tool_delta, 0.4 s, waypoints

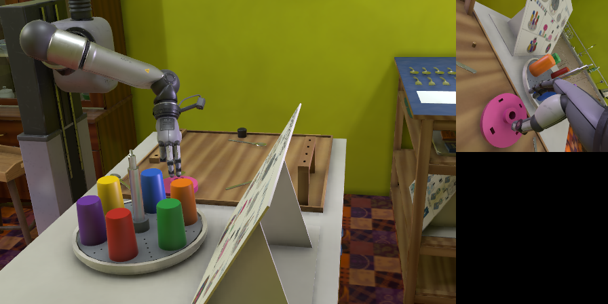R -145 462 1100, 0 100 -1, 7 -1 -100, 60, tips 13 3 105, 20 76 105, 5 75 106, -9 34 55. Base. Camera 1336, -2 37 93, 100 4 0

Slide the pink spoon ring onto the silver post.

R499487510500500508499t500500500i500500500m500500500r500500499 B500500500
